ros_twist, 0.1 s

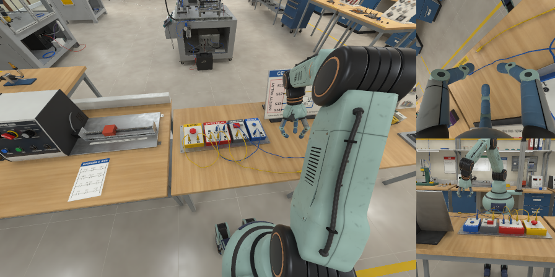R 387 -264 192, -50 -18 -85, 80 30 -53, 48, tips 0 -32 147, 28 16 147, -28 16 147. Base. Camera 45 200 716, 58 -8 -81, -14 -99 0

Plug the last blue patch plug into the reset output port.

twist: {linear: {x: -0.066, y: -0.181, z: 0.011}, angular: {x: -0.10, y: 0.27, z: 1.06}}
gripper: {position: 0.052}
thumb: {thumb_x: 0.000, thumb_y: -0.018, thumb_z: 0.000}
index: {index_x: 0.000, index_y: 0.000, index_z: 0.000}
middle: {middle_x: 0.000, middle_y: 0.000, middle_z: 0.000}
cmd_vel: {linear: {x: 0.000, y: 0.000}, angular: {z: 0.00}}
